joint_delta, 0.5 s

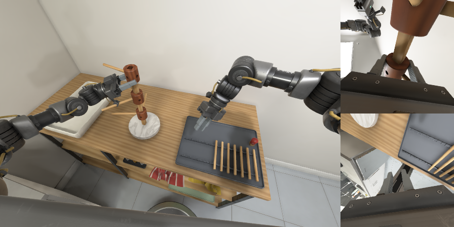R joints 87 26 -94 92 -70 26 137, 474 -95 223, -36 41 -84, 27 -82 -51, 24. L joints 51 53 -69 89 14 44 -105, 607 215 374, 31 -91 28, 94 33 0, 57. Torso joints 856. Base. Camera 126 7 727, 64 6 -77, 9 -100 0

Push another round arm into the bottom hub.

R452473307354482584572500 L500499497495497502500490 B500500500
